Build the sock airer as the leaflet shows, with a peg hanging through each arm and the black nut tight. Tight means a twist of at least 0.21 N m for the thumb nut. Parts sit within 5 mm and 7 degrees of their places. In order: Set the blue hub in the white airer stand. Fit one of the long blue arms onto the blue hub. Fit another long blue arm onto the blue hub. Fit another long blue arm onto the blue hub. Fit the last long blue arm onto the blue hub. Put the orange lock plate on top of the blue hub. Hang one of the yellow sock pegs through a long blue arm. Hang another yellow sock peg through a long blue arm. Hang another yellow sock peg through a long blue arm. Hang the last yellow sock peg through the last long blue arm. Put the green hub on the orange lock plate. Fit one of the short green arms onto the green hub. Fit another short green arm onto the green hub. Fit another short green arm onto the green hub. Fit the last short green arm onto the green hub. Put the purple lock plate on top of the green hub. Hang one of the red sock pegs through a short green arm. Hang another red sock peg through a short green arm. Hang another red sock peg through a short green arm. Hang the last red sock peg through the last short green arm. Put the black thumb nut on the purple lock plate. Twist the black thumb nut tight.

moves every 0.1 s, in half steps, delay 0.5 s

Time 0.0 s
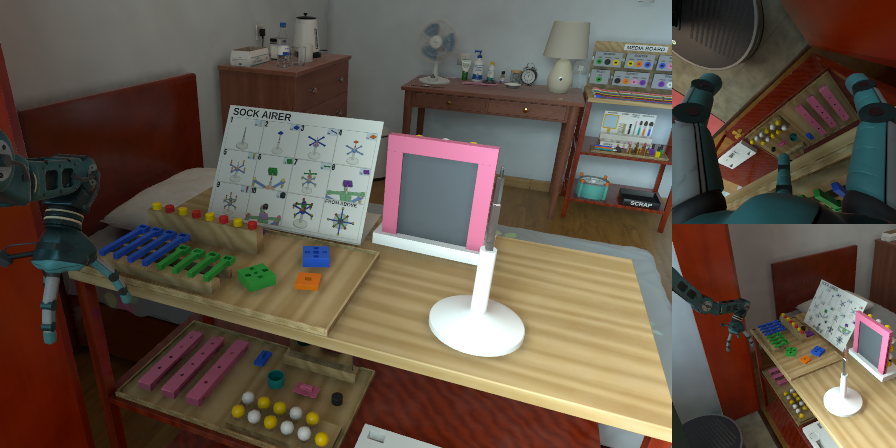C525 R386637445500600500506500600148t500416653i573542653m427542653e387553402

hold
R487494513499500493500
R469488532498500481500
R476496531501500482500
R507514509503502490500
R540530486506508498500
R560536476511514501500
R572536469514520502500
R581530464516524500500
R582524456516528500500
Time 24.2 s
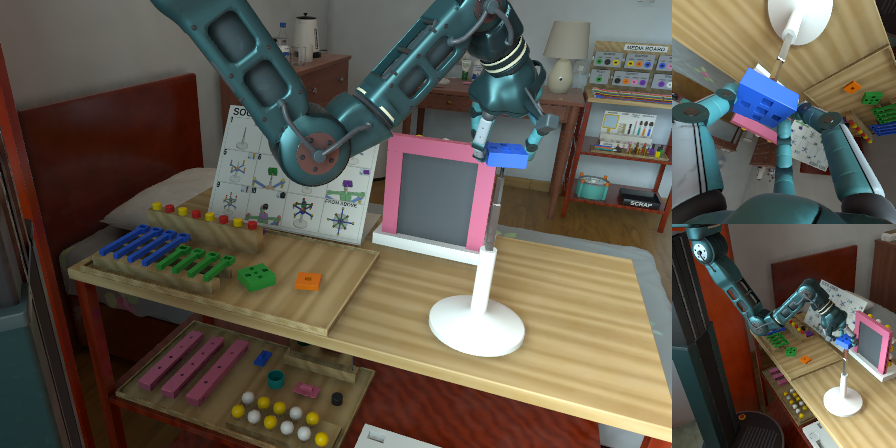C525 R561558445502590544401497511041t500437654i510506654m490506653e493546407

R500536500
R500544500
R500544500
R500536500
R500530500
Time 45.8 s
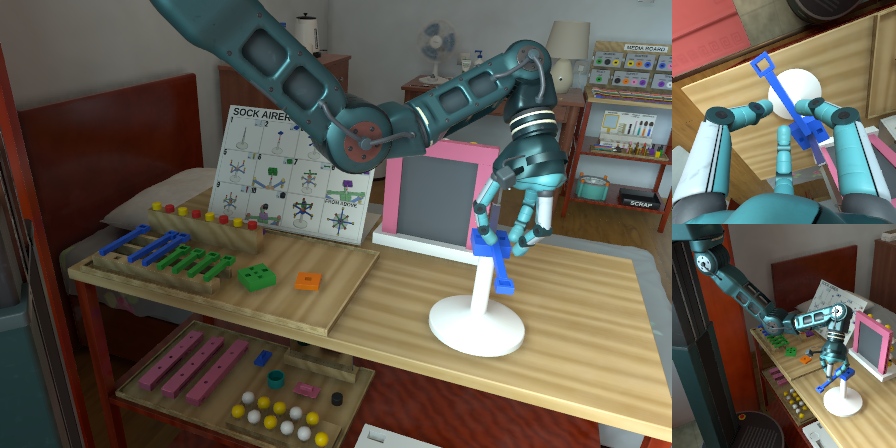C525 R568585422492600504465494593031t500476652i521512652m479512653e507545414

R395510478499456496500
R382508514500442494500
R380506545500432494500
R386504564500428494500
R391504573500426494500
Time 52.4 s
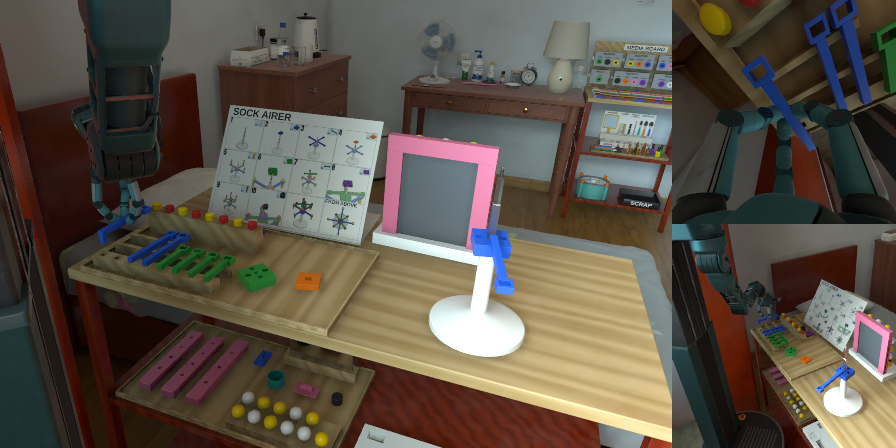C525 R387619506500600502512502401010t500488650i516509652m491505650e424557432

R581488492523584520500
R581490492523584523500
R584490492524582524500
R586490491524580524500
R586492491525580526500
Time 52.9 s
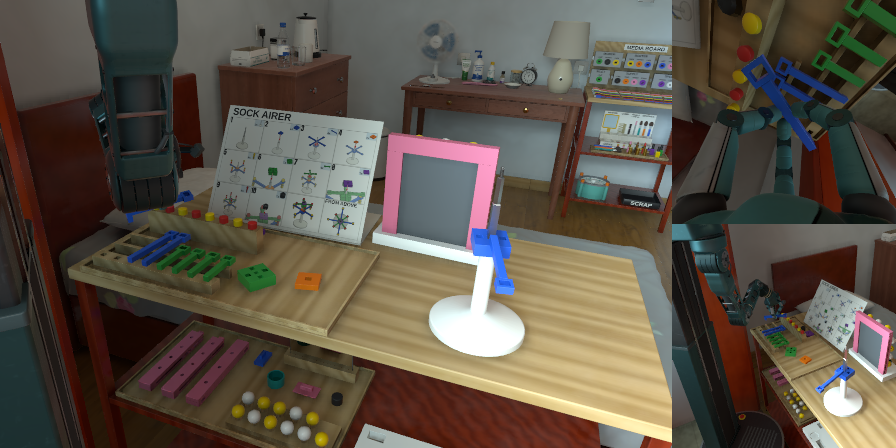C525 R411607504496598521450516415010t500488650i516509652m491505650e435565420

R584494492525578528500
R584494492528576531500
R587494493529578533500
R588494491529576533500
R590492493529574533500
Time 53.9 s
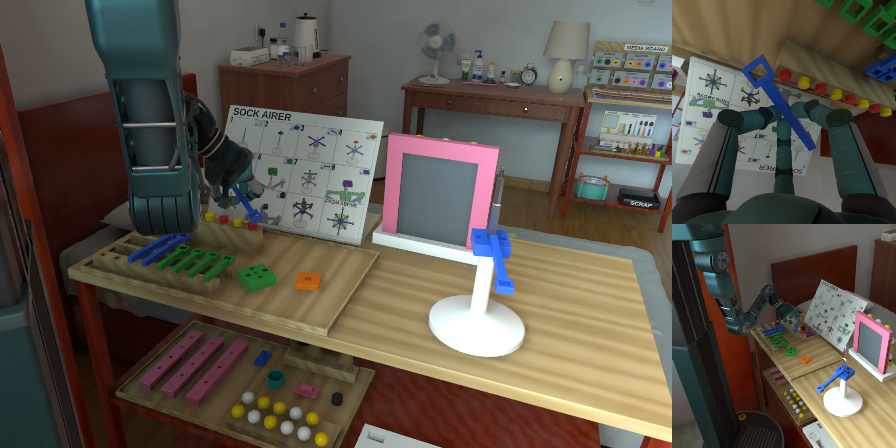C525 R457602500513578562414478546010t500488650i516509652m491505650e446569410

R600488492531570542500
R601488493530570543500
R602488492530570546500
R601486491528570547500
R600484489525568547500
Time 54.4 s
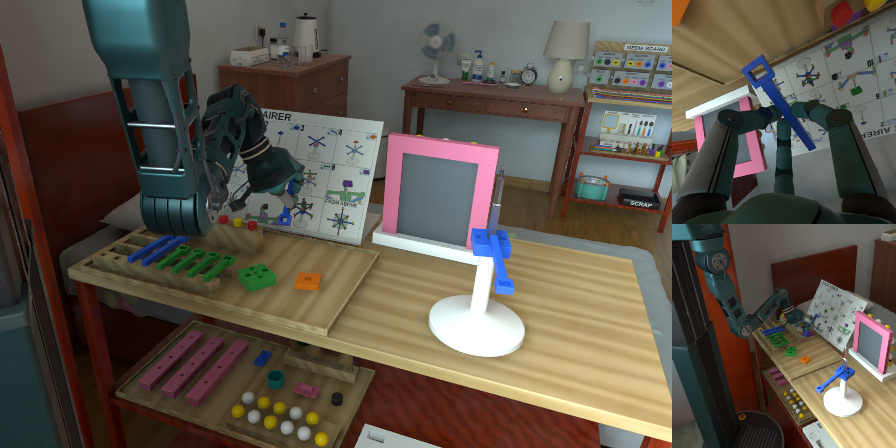C525 R483599498533567567473439574010t500489650i516509652m491505650e451569410

R601482488524568548500
R601480488521570548500
R601478488518570548500
R599478488517570549500
R597476483514572549500
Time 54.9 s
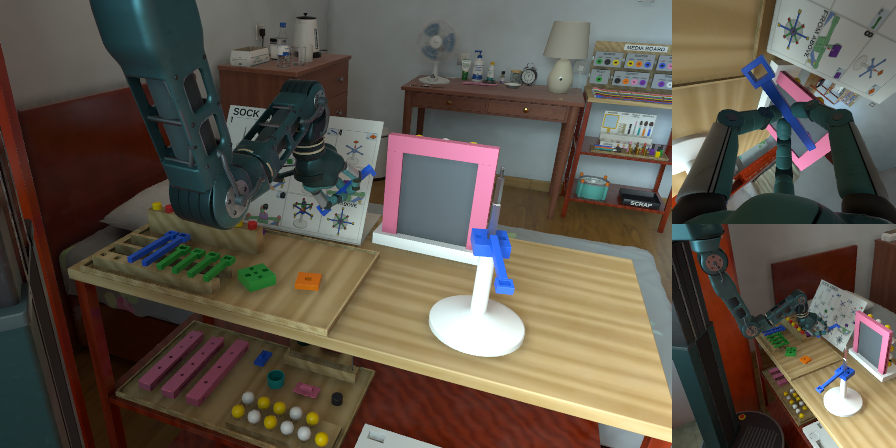C525 R507596496547565560539424552010t500489650i516509652m491505650e461567415

R595474480510572547500
R592474477506572549500
R591474473503574548500
R593474463500574545500
R594476452496570541500
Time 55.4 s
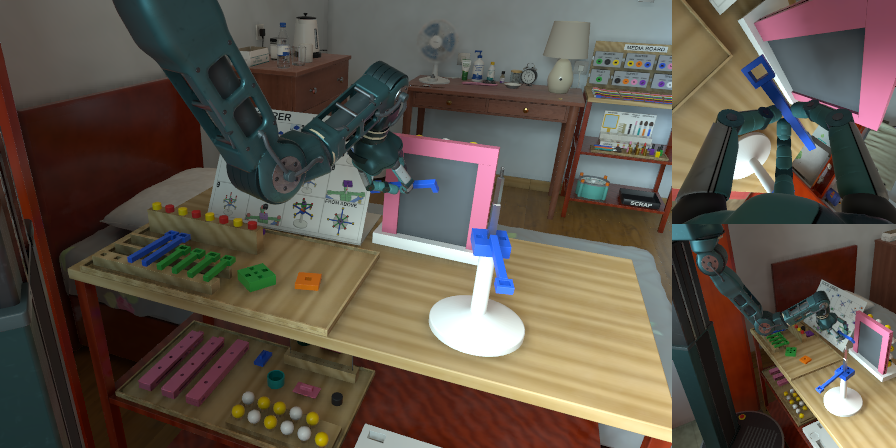C525 R537591492548578540587452489010t500489650i516509652m491505650e480559423

R589482437494562535500
R577488427494550529500
R555500430496532520500
R537506443498516510500
R519508462497506503500
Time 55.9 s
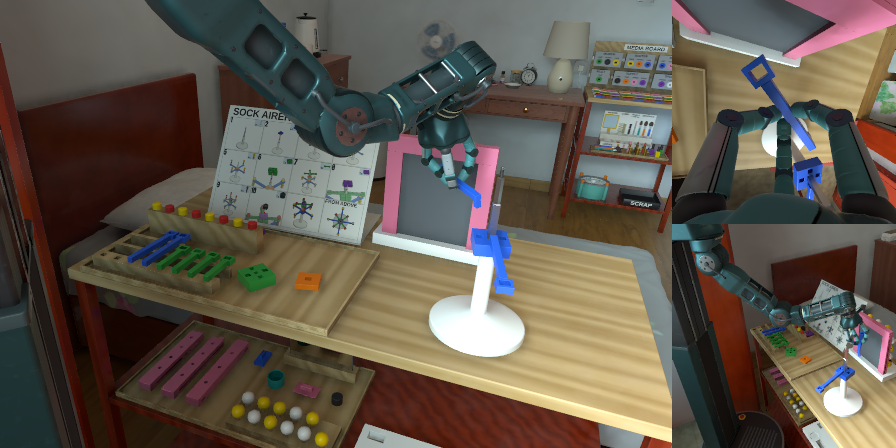C525 R560585486531593519575488435010t500489650i516509652m491505650e503541427

R510506478499502501500
hold
R501502499
R500502500499500499500
hold
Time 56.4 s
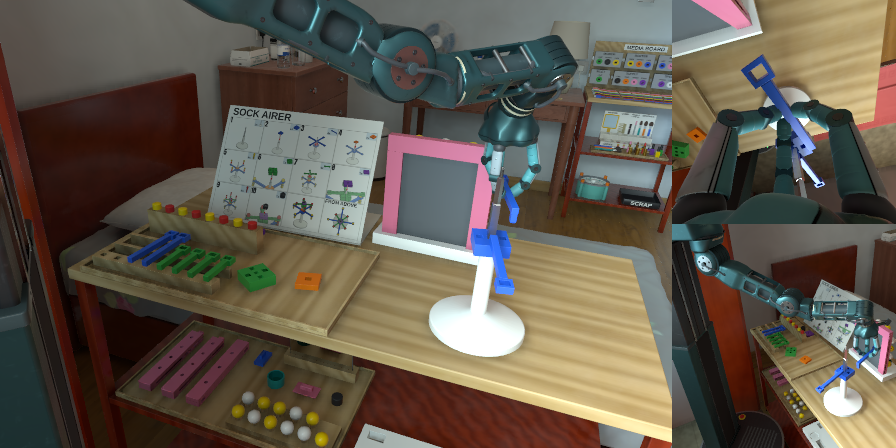C525 R580583467509599505540501408010t500489650i516509652m491505650e520522422

hold
hold
hold
hold
hold
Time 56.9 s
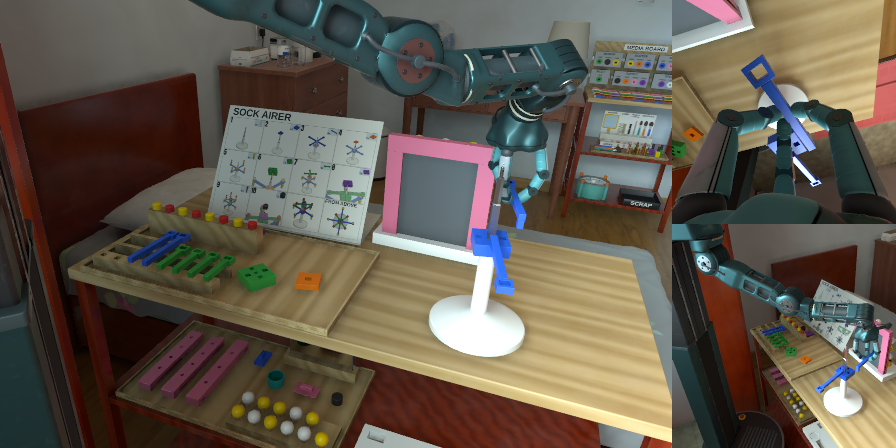C525 R581584464509599504539501408010t500489650i516509652m491505650e521521421

R487500501500502500500
R474500501
R464504502499502501500
R460506503499502501500
R463508503499502501500
R472506501500502500500
R484504500500502500500
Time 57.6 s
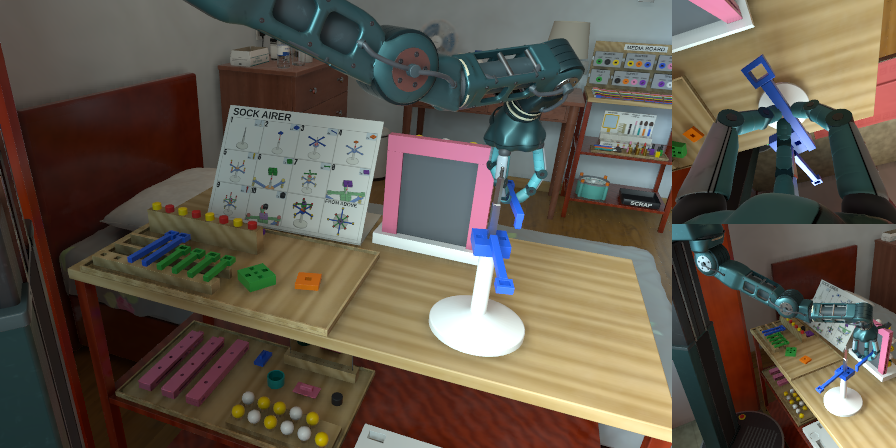C525 R579584464509599504538500407010t500489650i516509652m491505650e520524421

R492504499
R496506501
R499510501
R499508501
R497504503
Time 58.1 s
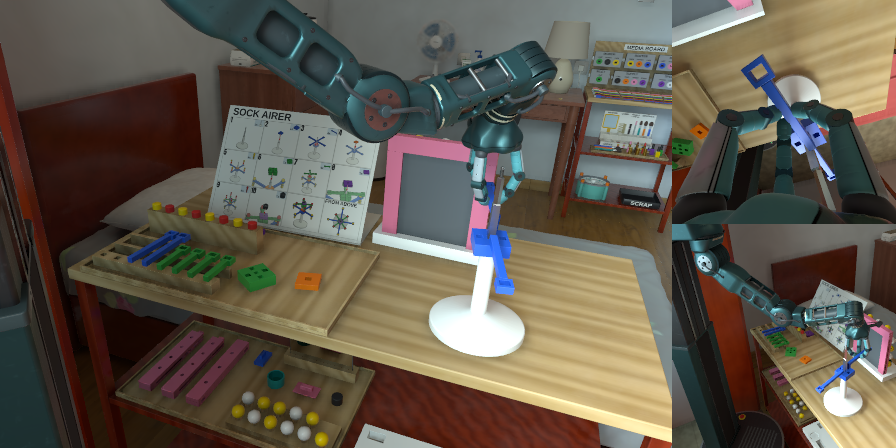C525 R570585465509600503536500407010t500489650i516509652m491505650e512536420

R496502501
R496500501
R497500500
R500502500
R503508500
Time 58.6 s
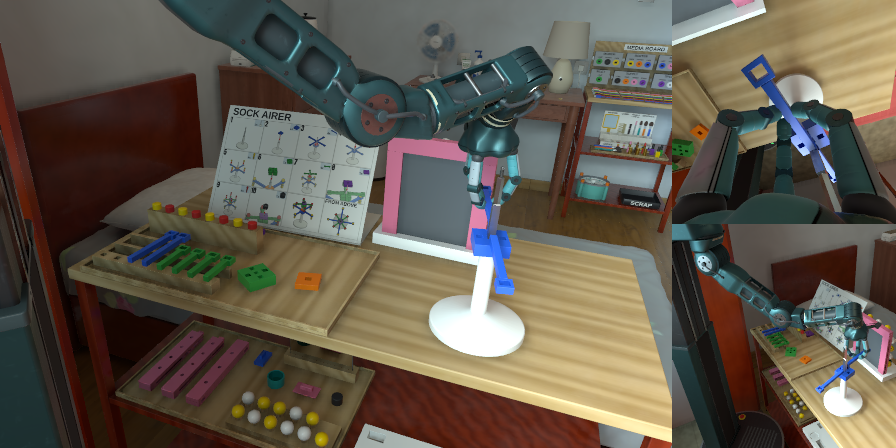C525 R570587465509600503536500407010t500489650i516509652m491505650e511537420

R503510500
R501506499
hold
hold
R500508500
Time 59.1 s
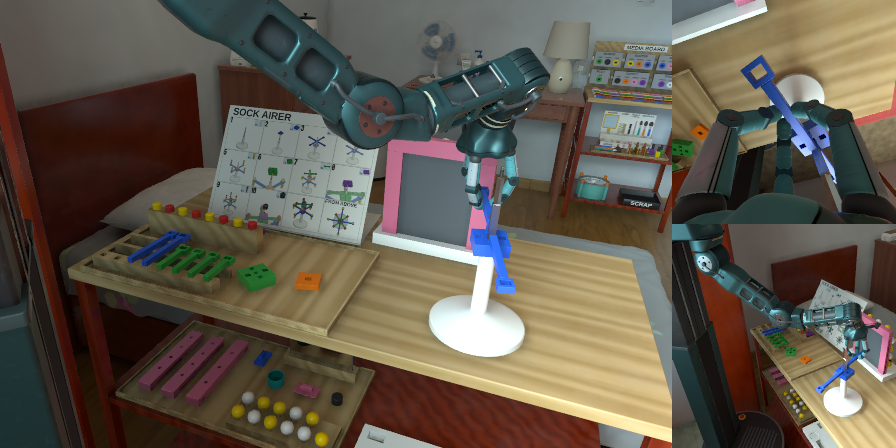C525 R569587465509600503536500407010t500489650i516509652m491505650e510538420

R500514500
R499512501
R500508500
R500504500
hold
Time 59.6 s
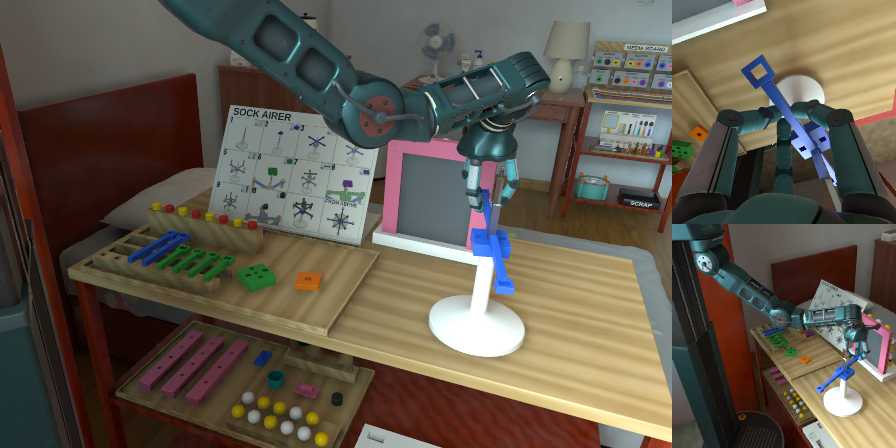C525 R569589465509600503536500407010t500489650i516509652m491505650e510538420

hold
Rt500504497i486492492m508495494
Rt500498500i493496496m500500498
Rt500490503i502501500m491505502
Rt500488503i505503501m489507503
Rt500489503m488507504
Rt500495501m494504502
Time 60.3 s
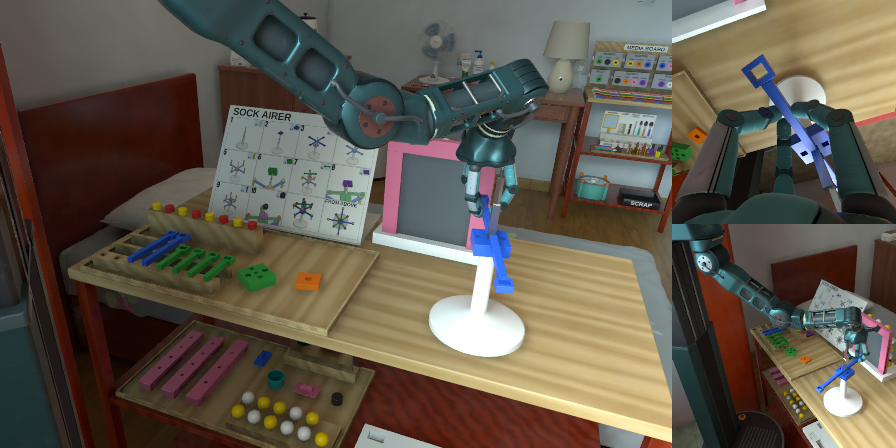C525 R569591465509600503536500407010t500489650i516509652m491505650e510538420

Rt500499500m498501500
hold
R500492500
R500474500
R485460513501496499500
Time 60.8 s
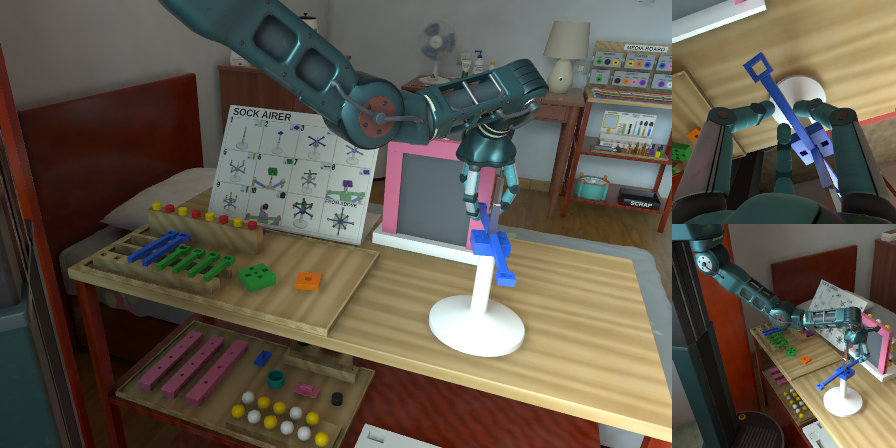C525 R569591465509600503536500407028t500477652i520511652m481511652e510538420

R458454540502488496500
R430464562505472490500
R412482573510454484500
R406500572511440477500
R411506568515430471500
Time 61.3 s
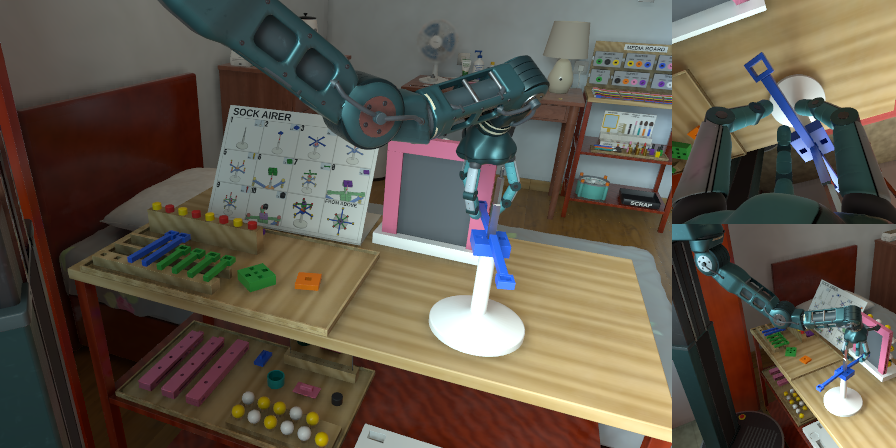C525 R569590465509600503536500407031t500476652i521512653m479512652e510538420

R415510561516424467500
R416512556515424463500
R412512554514426461500
R407514555515428460500
R405516555515428457500
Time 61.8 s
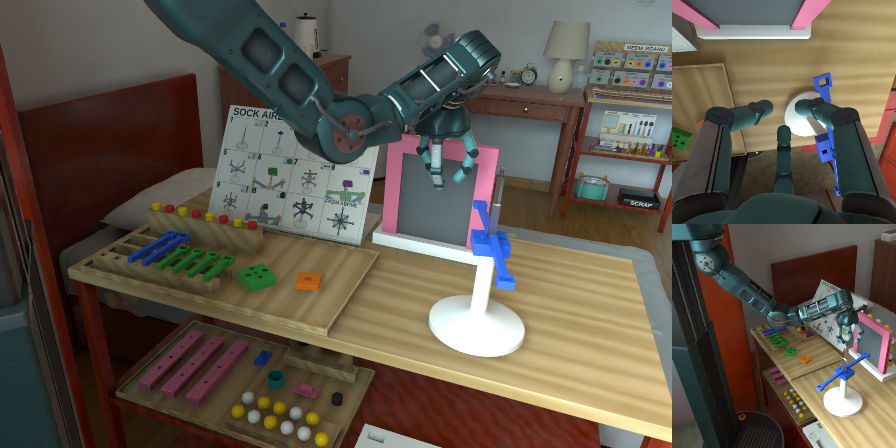C525 R551582481519597514564499423031t500476652i521512653m479512652e499546425

R403516554514428456500
R401518551514430456500
R395520550514430453500
R391520549513432451500
R387522544511434453500
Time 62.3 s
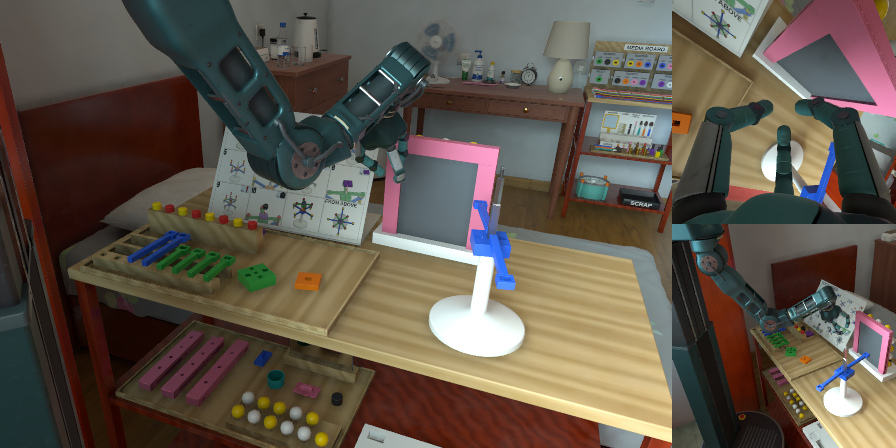C525 R528585497531584545595476479031t500476652i521512653m479512652e483557425

R384524538507436454500
R382524535503436455500
R382524530500438457500
R381528522494438460500
R381528517487438461500
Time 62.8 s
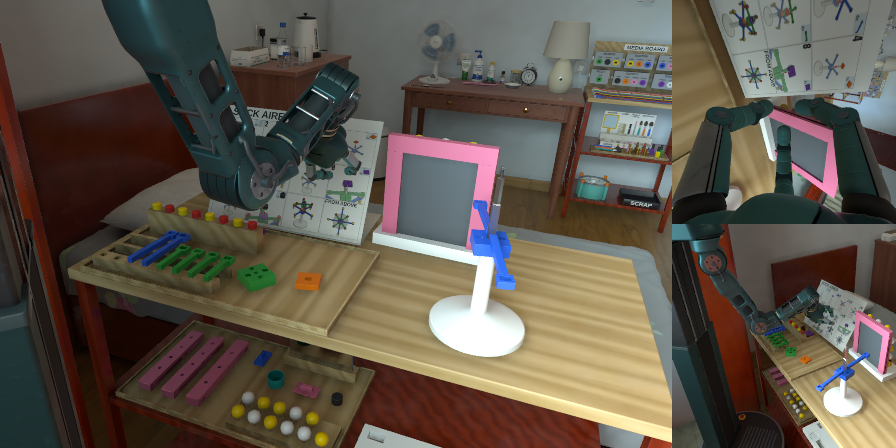C525 R500589512525564573571437531031t500476652i521512653m479512652e467563422

R380528510481438461500
R381532501474438462500
R383532494468436464500
R388534485462436467500
R391538476458436468500
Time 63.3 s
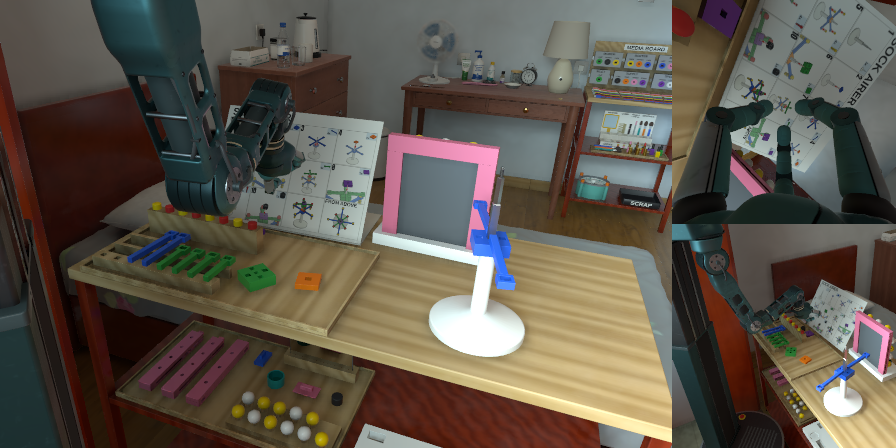C525 R468596521502557582513418556031t500476652i521512653m479512652e455565421

R399542467455436468500
R406544460454438472500
R412546455458446476500
R421550447464456481500
R434548446474470486500
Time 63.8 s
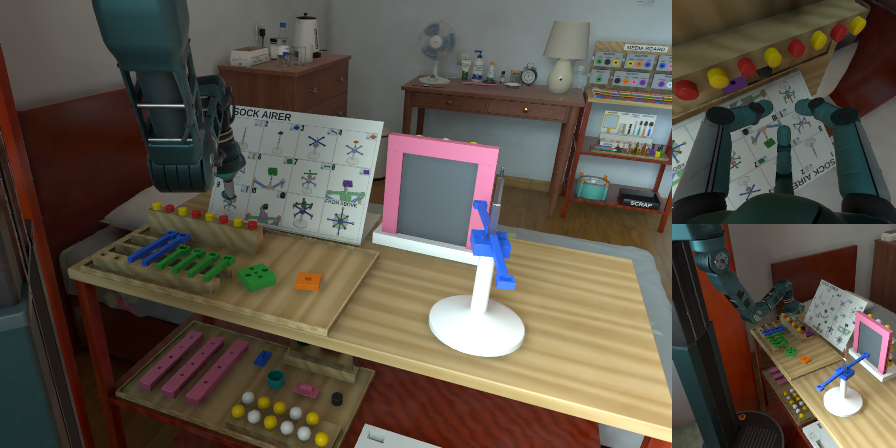C525 R436605520482578559451440563031t500476652i521512653m479512652e445561433

R452542452485484492500
R471530467493492498500
R484518479497496500500
R492508491
R498504494
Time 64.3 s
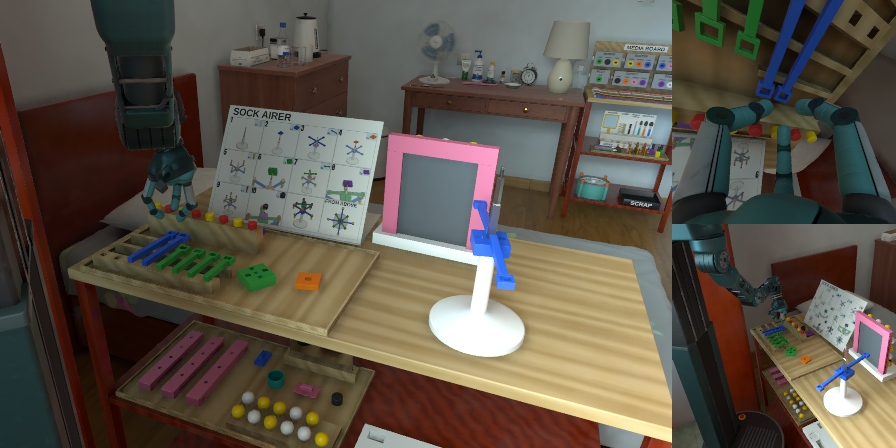C525 R411618508484598514412479542031t500476652i521512653m479512652e428549446

R499502499
hold
hold
hold
R506504498499506499500
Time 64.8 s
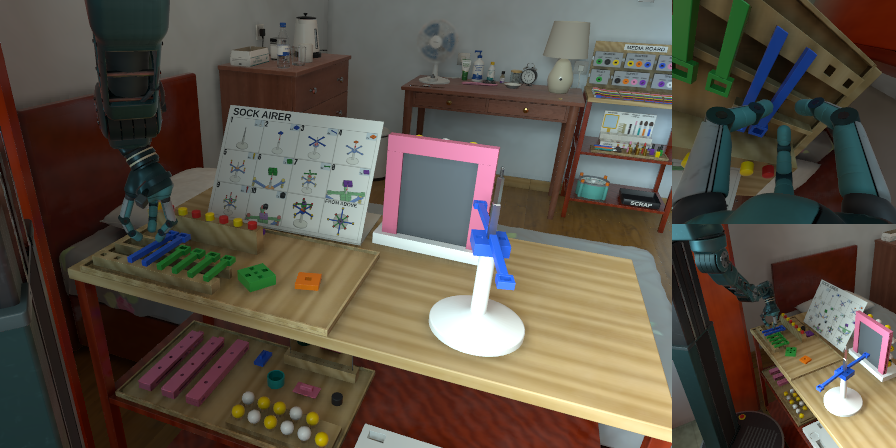C525 R403625500487599506407486535031t500476652i521512653m479512652e422546446

R509510495497510500500
R507516496499508501500
R503522497
R500520500
R500514500
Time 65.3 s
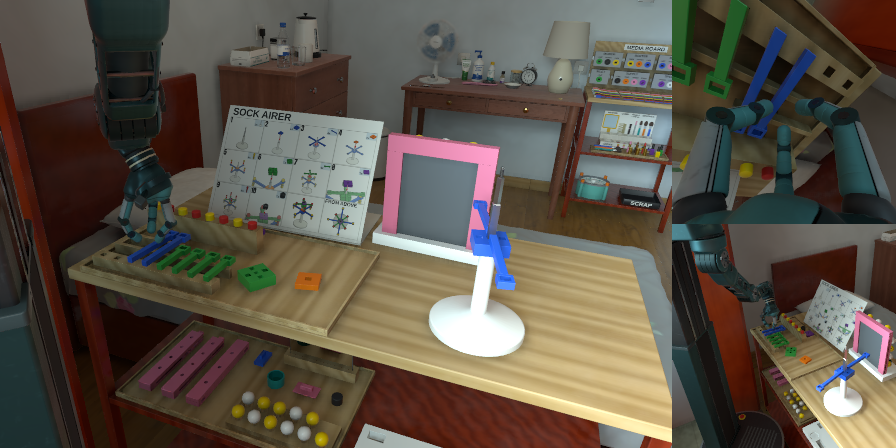C525 R403626500487599506408486536031t500476652i521512653m479512652e422546446

R500508500
hold
hold
Rt500502500i497498500m502499500
Rt500504500i495497500m504498500
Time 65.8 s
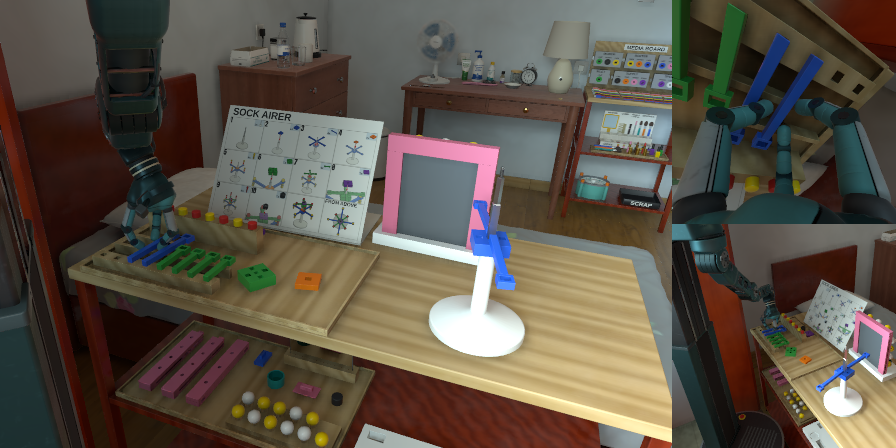C525 R404630499487599505409486540031t500476652i521512653m479512652e422545448

Rt500504500
Rt500504500i494497499m504498500
Rt500504500i494497499m504498500
Rt500504500m504498500
Rt500502499i495497498m503498499
Rt500507496i489493494m509495495
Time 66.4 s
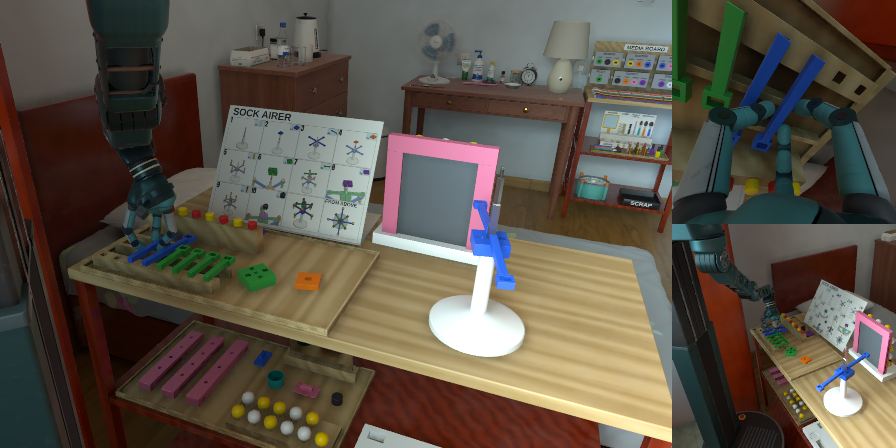C525 R404631499487599505409486540026t500479652i519511653m481511652e422544449

Rt500511494i483490490m514492491
Rt500512494m513492492
R500498500m512493493
R500486500
R499472501
